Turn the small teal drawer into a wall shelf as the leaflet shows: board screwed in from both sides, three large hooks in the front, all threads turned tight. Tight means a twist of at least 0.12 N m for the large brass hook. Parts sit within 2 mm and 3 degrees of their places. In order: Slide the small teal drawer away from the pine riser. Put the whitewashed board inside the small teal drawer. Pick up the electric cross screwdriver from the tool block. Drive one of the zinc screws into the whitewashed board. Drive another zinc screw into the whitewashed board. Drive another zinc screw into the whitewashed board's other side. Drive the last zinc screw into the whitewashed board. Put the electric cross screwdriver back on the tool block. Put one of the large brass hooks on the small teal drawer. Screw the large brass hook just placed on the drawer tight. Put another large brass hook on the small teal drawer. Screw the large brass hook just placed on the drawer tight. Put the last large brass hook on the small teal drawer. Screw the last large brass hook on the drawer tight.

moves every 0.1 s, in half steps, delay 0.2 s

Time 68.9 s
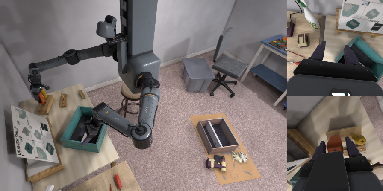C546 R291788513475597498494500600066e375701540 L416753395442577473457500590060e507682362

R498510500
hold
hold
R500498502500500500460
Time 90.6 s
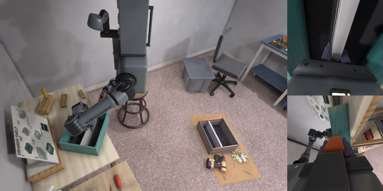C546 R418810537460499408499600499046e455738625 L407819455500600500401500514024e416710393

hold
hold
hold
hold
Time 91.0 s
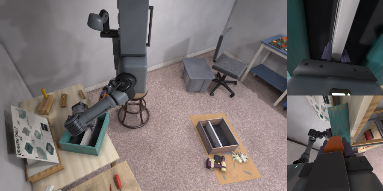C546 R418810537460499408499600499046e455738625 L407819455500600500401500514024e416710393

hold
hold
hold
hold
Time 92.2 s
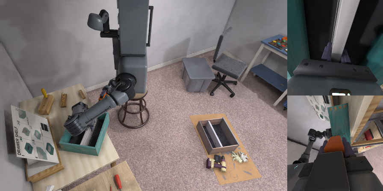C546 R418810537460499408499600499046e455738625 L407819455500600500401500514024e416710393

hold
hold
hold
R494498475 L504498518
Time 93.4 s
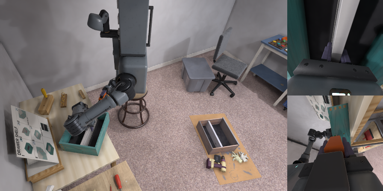C546 R417810537461499408499600499046e454738625 L407819455500600499401500513024e416710393

L498498502
R495502497
R495502497
hold
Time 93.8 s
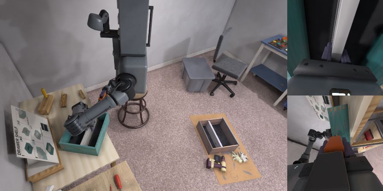C546 R417810537460499408499600499046e454738624 L407819455500600499401500514024e416710393

hold
hold
hold
hold
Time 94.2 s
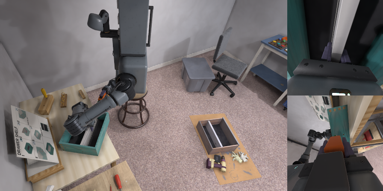C546 R416811537460499408499600500046e454738624 L407819455500600499401500514024e416710393

hold
R500498498
hold
hold
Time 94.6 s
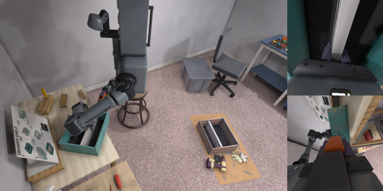C546 R416811537460499408499600500046e454738624 L407819455500600499401500514024e416710393

hold
R502500498
R502502498
R502502498
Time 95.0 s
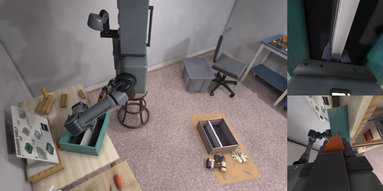C546 R416811537460499408499600500046e454738624 L407819455500600499401500514024e416710393

R503502495
hold
R500500500498500500500
hold
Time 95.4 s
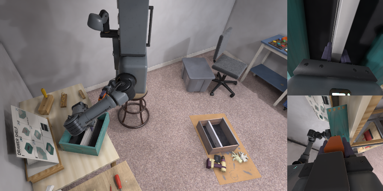C546 R417811537460499408499600500046e454739624 L407819455500600499401500513024e416710393

hold
hold
hold
hold
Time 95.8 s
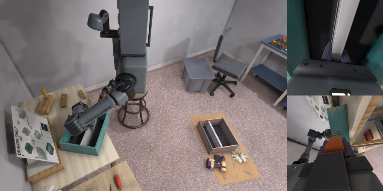C546 R417811537460499408499600499046e454739624 L407819455500600499401500513024e416710393

R500498502
hold
R501498504
R499498506
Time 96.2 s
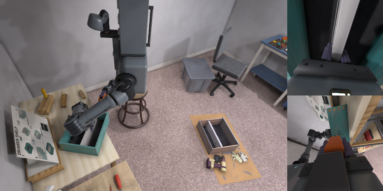C546 R417811537460499408499600499046e454739624 L407819455500600499401500513024e416710393

R499496504
R500496502502498500500
R500494502
R500494502500498500500
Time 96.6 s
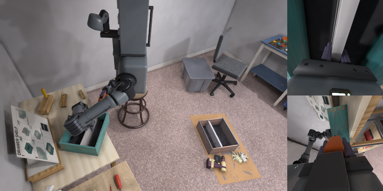C546 R417811538461499408499600500046e454738624 L407819455500600499401500513024e416710393

R500494500500498500500
hold
R500498500
L500500502
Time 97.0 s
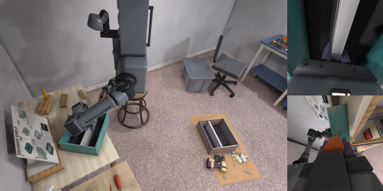C546 R417810538462500408499600501046e454737625 L407819455500600499401500513024e416710393

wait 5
R500498500
R500498498
R499498494500500498500
R498498492
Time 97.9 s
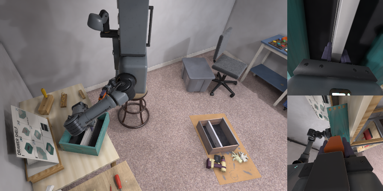C546 R417810538462500408499600501046e454737625 L407819455500600500401500513024e416710393

R499498494
R499498496
R499498496
R497500497
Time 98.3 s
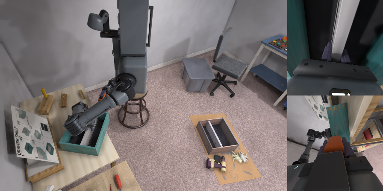C546 R417810536462500408500600501046e453737625 L407819455500600500401500513024e416710393

hold
hold
R500498502
hold
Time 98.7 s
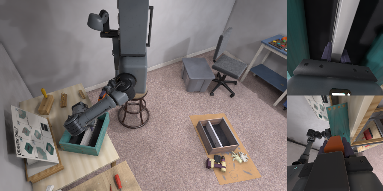C546 R416810535462500408500600500046e453737625 L407819455500600500401500513024e416710393

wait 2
R500498500 L500498502
R500498498
hold
R500498498
